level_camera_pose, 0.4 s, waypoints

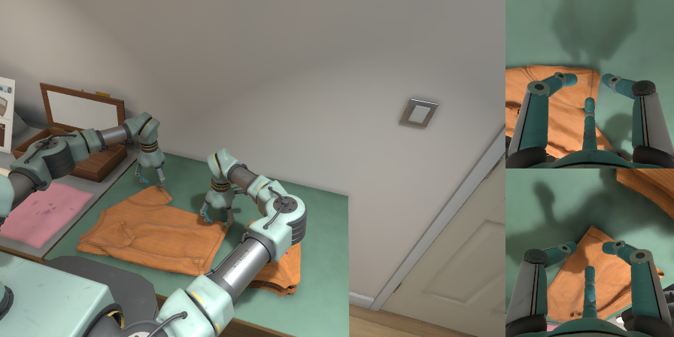R -41 768 657, -1 100 -1, -25 -1 -97, 44, tips 0 -30 147, 26 15 147, -26 15 147. L -300 769 827, 1 100 0, 25 0 97, 44, tips 0 30 146, 26 -15 147, -26 -15 147. Base. Camera 819, 6 63 77, 100 -10 0
R490692414499600499475499403044t500500500i500500500m500500500 L425692457501600500525500597044t500500500i500500500m500500500 B500500500

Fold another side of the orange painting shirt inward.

R491701414500600500475500403044 L426701456500600500525500597043i499501500m501501500
